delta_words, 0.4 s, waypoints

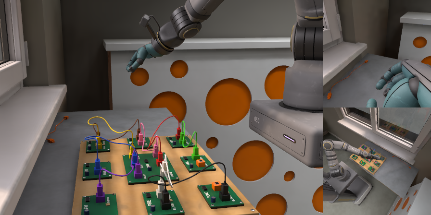R -95 119 983, -67 73 -13, -19 1 98, 11, tips 14 23 91, 15 56 92, 5 37 62. Base. Camera 1133, 0 22 98, 100 1 0

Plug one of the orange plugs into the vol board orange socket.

R left 1 tipaway 1 open 1t499501500i500500500m500500500 B511377502
